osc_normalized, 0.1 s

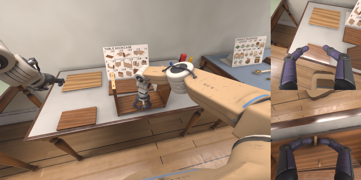R 489 -262 37, 0 0 -100, 40 92 1, 19, tips 0 -18 130, 0 17 131. L 600 173 316, 64 5 -76, 8 -100 0, 40, tips 0 29 146, 0 -28 146. Base. Head -24 44. Camera 95 -34 661, 65 -29 -70, -41 -91 0

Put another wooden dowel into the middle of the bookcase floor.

[-0.005, 0.000, 0.003, 0.000, 0.000, 0.000, 0.70, 0.000, 0.000, 0.000, 0.000, 0.000, 0.000, 0.000, 0.000, 0.000, 0.000, 0.000, 0.000, 0.36, 0.000, 0.000, 0.000, 0.000, 0.000, 0.000, 0.000, 0.000, 0.000, 0.000, 0.000]
